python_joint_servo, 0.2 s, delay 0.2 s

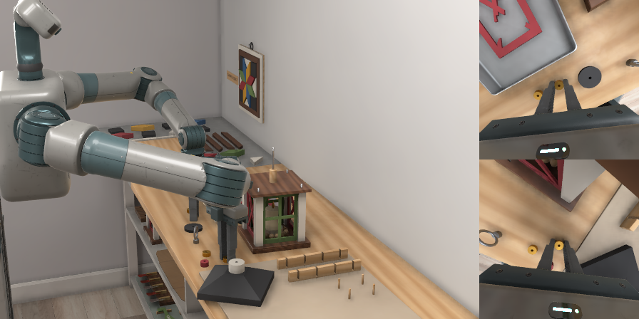R joints 79 32 -101 109 -104 77 -124, 539 -121 13, 0 0 -100, 40 -91 0, 22. L joints 84 42 -108 116 75 -73 58, 510 197 14, 0 0 -100, -33 -94 0, 23. Torso joints 735. Base. Camera 89 -1940 918, 25 92 -31, 97 -26 -1
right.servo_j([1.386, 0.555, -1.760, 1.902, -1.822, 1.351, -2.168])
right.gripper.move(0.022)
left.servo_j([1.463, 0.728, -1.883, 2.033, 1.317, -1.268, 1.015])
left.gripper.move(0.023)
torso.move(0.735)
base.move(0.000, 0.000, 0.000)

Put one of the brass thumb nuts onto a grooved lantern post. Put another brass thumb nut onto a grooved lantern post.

right.servo_j([1.448, 0.565, -1.729, 1.936, -1.753, 1.398, -2.202])
right.gripper.move(0.000)
left.servo_j([1.544, 0.740, -1.828, 2.064, 1.417, -1.336, 1.061])
left.gripper.move(0.000)
